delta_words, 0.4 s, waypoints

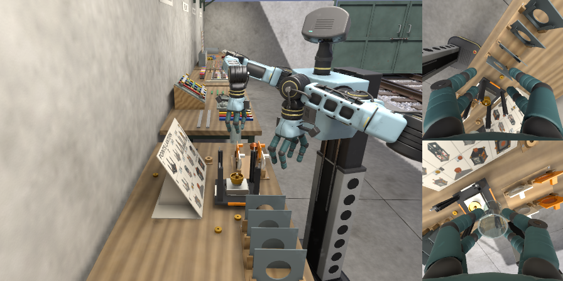R 101 400 1081, 0 100 2, 45 -2 89, 29, tips 19 -22 131, 19 23 131, -19 23 131, -19 -22 131. L 230 381 755, 0 100 0, -82 0 -58, 52, tips 19 34 131, 19 -34 131, -19 -34 131, -19 34 131. Base. Camera 676, 0 39 92, 100 0 0

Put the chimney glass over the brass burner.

R right 3 down 4 near 84 tipnear 1 ccw 13 close 15t500507498i500487496m500488497r500511497 L right 0 tipaway 0 open 1i500499500m500500500r500500500 B500500500
